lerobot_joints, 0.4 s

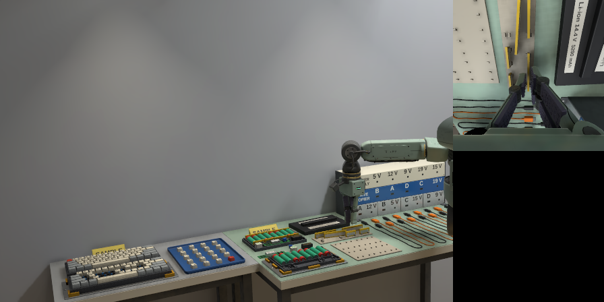R joints 62 108 -86 104 -72 89 -33, 706 -67 853, 1 0 -100, 97 -25 1, 8. Torso joints 561. Camera -548 1328 1453, 81 -56 -18, -58 -82 -6
{"j1.pos": 62.0, "j2.pos": 107.7, "j3.pos": -85.9, "j4.pos": 104.2, "j5.pos": -72.1, "j6.pos": 89.3, "j7.pos": -32.7, "grip.pos": 7, "t1.pos": 560.9}

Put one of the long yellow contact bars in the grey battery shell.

{"j1.pos": 62.0, "j2.pos": 106.7, "j3.pos": -87.1, "j4.pos": 104.8, "j5.pos": -73.3, "j6.pos": 88.3, "j7.pos": -32.4, "grip.pos": 8, "t1.pos": 560.9}
